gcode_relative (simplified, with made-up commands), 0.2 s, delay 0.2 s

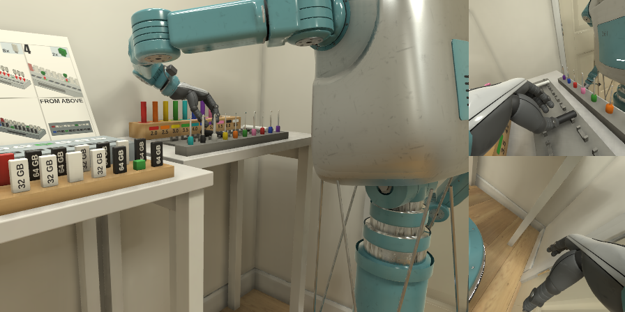R 151 -290 422, 1 0 -100, 100 1 1, 96, tips 15 -12 123, 21 106 124, 4 106 125. L 474 220 856, -46 -25 -85, -22 96 -17, 21, tips 15 -29 125, 24 -65 125, 7 -65 126. Base. Camera -417 802 962, 78 -59 -19, -60 -80 2

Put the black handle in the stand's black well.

T2 G91 G1 X1.0 Y-2.0 Z-18.1 A-0.3 B-0.4 C-1.0 S20.6
